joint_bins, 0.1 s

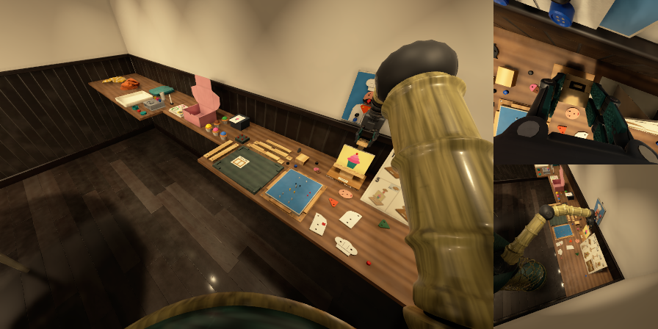R joints 117 0 -29 59 27 -55 6, 986 -456 243, 14 -10 -99, -55 -84 0, 47. Torso joints 790. Base. Camera 134 12 747, 75 11 -65, 15 -99 0

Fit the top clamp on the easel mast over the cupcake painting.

127 128 129 129 128 131 128 86 128 128 128 128
